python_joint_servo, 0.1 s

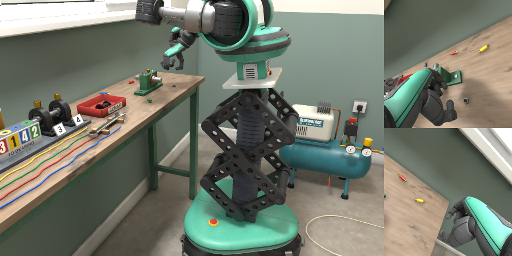R joints 131 95 -122 134 -120 62 -133, 446 -313 957, 6 0 -100, 100 0 6, 17, tips 15 24 125, 15 69 125, 6 44 75, -10 40 66, -21 39 60. L joints 103 -2 -105 105 62 -98 129, 383 -107 881, 0 0 -100, -93 -36 0, 15, tips 17 -25 107, 17 -68 108, 6 -44 74, -10 -40 66, -21 -39 60. Torso joints 229. Base. Camera -218 1233 1227, 32 -86 -40, -94 -35 1
right.servo_j([2.279, 1.654, -2.125, 2.343, -2.096, 1.087, -2.322])
right.gripper.move(0.017)
right.move_thumb(0.015, 0.024, 0.125)
right.move_index(0.015, 0.069, 0.125)
right.move_middle(0.006, 0.044, 0.075)
right.move_ring(-0.010, 0.040, 0.066)
right.move_little(-0.021, 0.039, 0.060)
left.servo_j([1.800, -0.038, -1.828, 1.830, 1.088, -1.708, 2.259])
left.gripper.move(0.015)
left.move_thumb(0.017, -0.025, 0.107)
left.move_index(0.017, -0.068, 0.108)
left.move_middle(0.006, -0.044, 0.074)
left.move_ring(-0.010, -0.040, 0.066)
left.move_little(-0.021, -0.039, 0.060)
torso.move(0.229)
base.move(0.000, 0.000, 0.000)

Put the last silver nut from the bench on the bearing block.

right.servo_j([2.278, 1.656, -2.126, 2.343, -2.097, 1.086, -2.323])
right.move_thumb(0.015, 0.025, 0.124)
right.move_index(0.015, 0.070, 0.125)
right.move_ring(-0.010, 0.040, 0.067)
left.servo_j([1.615, -0.063, -1.824, 1.771, 0.921, -1.755, 2.241])
left.move_index(0.017, -0.067, 0.108)
left.move_middle(0.006, -0.043, 0.074)
left.move_little(-0.021, -0.040, 0.059)
